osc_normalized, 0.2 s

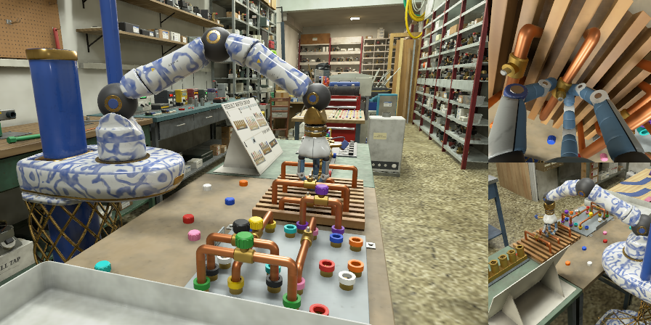R 631 90 31, 0 3 -100, 0 -100 -3, 11, tips 0 -30 146, 4 2 146, -6 2 145. Base. Camera 734 -857 338, -30 92 -24, 95 31 -1

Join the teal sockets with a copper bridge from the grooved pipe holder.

[0.000, 0.000, 0.000, 0.000, 0.000, 0.000, 0.71, 0.000, 0.000, 0.000, 0.000, 0.000, 0.000, 0.000, 0.000, 0.000, 0.000, 0.000, 0.000]
